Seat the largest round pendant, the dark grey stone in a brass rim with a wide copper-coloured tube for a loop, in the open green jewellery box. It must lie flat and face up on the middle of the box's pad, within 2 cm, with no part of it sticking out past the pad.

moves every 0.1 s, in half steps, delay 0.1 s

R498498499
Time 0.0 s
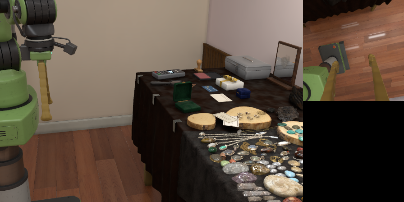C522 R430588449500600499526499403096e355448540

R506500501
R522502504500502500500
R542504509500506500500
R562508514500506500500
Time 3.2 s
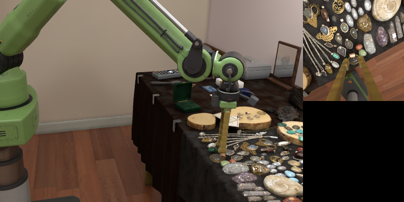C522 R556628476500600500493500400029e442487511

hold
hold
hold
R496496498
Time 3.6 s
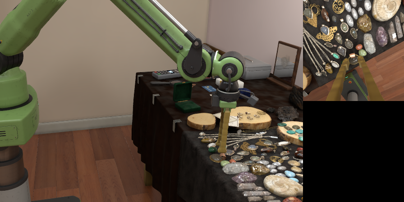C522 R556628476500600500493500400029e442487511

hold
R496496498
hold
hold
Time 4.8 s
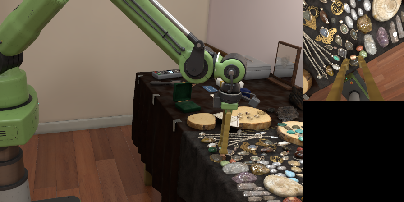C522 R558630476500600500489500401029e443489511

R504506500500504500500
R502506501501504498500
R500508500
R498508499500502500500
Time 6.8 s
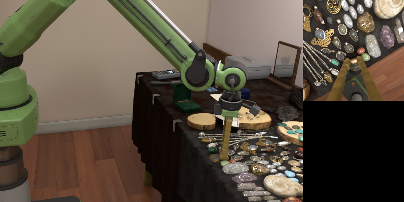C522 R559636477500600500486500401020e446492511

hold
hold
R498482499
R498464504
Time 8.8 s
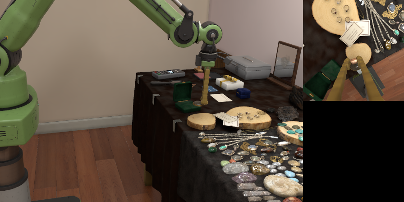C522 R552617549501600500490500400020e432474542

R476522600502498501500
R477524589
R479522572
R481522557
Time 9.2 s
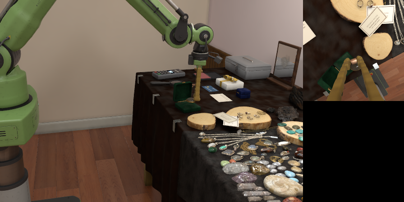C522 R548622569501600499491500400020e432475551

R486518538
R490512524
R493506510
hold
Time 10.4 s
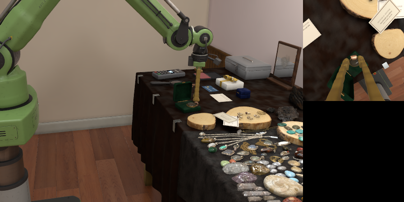C522 R550625576500600500489500401028e435478555

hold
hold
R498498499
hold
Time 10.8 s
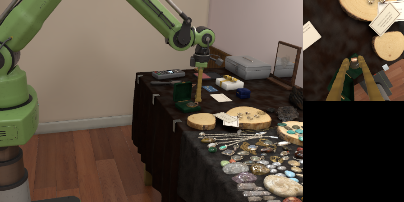C522 R551625575500600500489500401028e436479554

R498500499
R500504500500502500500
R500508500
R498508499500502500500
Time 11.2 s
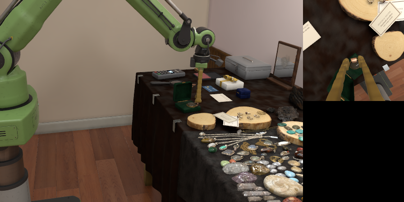C522 R551626575500600500488500401028e437479554

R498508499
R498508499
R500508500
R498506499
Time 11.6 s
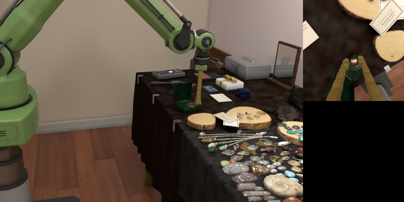C522 R551629575500600500487500401028e438480555

R498506499
R498506499
R500504500
hold
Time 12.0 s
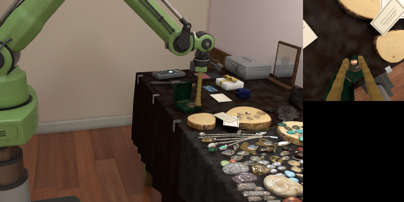C522 R551630575500600500487500401028e439481555

R498498499
R498498499500500500490
hold
hold
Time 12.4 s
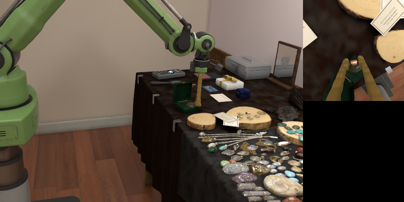C522 R551631575500600500487500401028e439482555

hold
R498496499500500500494
hold
hold
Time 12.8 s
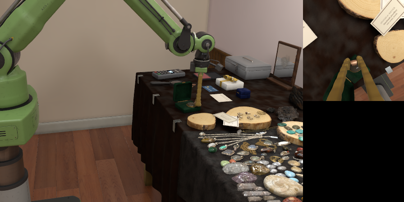C522 R551631575500600500487500401020e439482555

R498498499
hold
hold
R489488504
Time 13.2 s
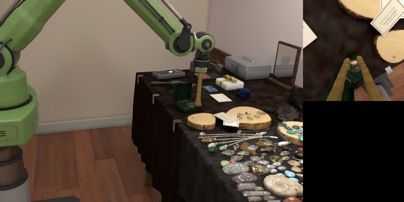C522 R551631575500600500487500401020e439482555

R480480506
R472484507
R478496505
R486502502
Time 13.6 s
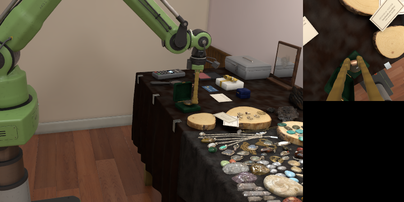C522 R547629576500600500487500401020e436479555

hold
hold
R500496500
hold
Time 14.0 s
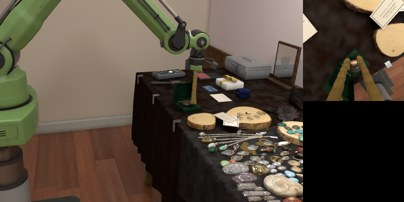C522 R546629576500600500487500401020e436479555

hold
R498500499
R498502499
R500504500
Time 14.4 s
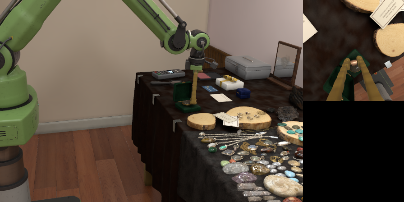C522 R546629576500600500487500401020e436479555

R500506500
R497506501
hold
hold
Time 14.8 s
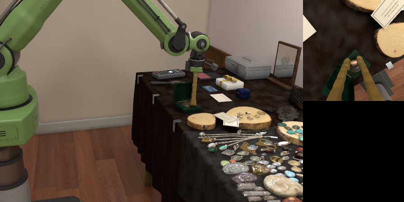C522 R546631577500600500487500401020e437479556

hold
hold
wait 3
R498498499500500500511
hold
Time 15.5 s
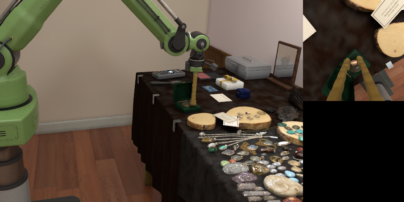C522 R546631577500600500487500401020e437479556

hold
R500498500501500498500
hold
hold
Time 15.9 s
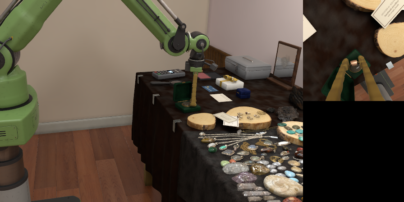C522 R546631577500600500487500401032e437479555

hold
R499486497
R499470497
R500448496
R503430490500500500540
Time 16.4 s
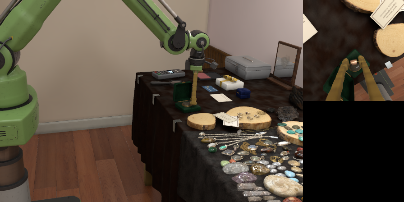C522 R546628576500600500487500401032e435478555

R506416483500500500540
R510408476500500500540
R510418474500500500540
R510438476500500500540
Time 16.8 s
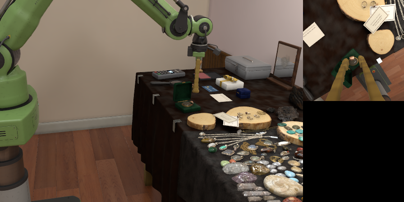C522 R548612573500600500487500401032e428472552

R508462484500500500540
R503484493498500499540
R498494499499500497540
R497498501501500498540
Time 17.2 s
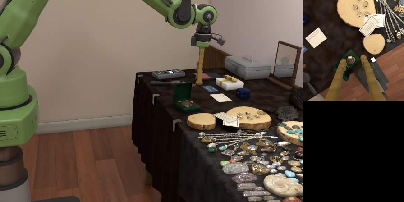C522 R550603570500600500487500401052e425470550

R498498499500500500535
hold
hold
hold
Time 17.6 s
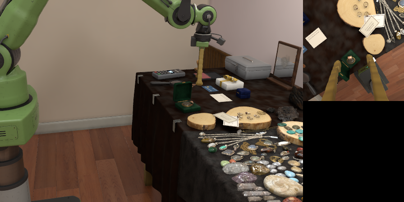C522 R550603570500600500487500401088e425470550

hold
hold
hold
hold
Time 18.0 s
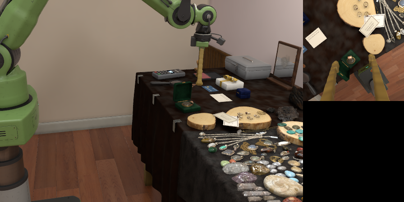C522 R550603570500600500487500401096e425470551

hold
hold
hold
hold
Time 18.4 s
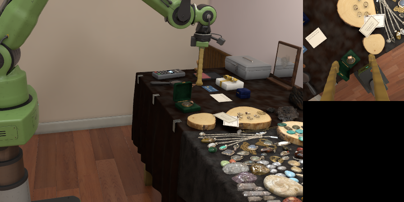C522 R550603570500600500487500401096e425470551

hold
hold
hold
hold
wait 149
done
